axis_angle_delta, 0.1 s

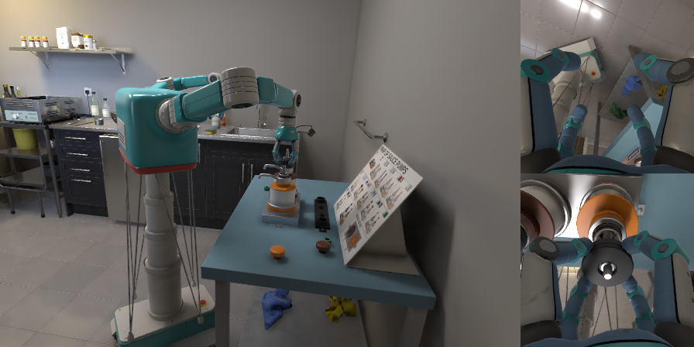R 357 -442 226, 0 0 -100, -99 -13 0, 41, tips 0 -27 122, 27 0 122, 0 28 122, -28 0 122. L 435 385 282, 0 0 -100, 88 48 0, 70, tips 0 42 123, 41 0 123, 0 -41 123, -42 0 123. Base. Camera -279 -1303 500, 50 81 -29, 86 -52 4

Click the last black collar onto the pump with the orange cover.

right position: 0.0 0.0 -2.1; gripper: 2.7; thumb: 0.0 3.7 -2.7; index: -4.8 0.0 -4.2; middle: 0.0 -4.9 -4.2; ring: 4.8 0.0 -4.1
left position: 0.0 0.0 0.0; rotation: 0.02 1.00 0.05 0.1; thumb: 0.0 0.0 0.0; index: 0.0 0.0 0.0; middle: 0.0 0.0 0.0; ring: 0.0 0.0 0.0
